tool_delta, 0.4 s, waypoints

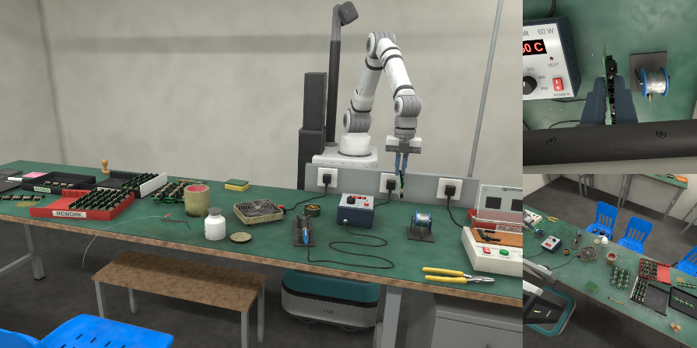R 480 375 1237, 0 100 -1, 95 0 -30, 8. Base. Camera 569, 0 30 95, 100 0 0

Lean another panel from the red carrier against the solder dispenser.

R494511588500500500492
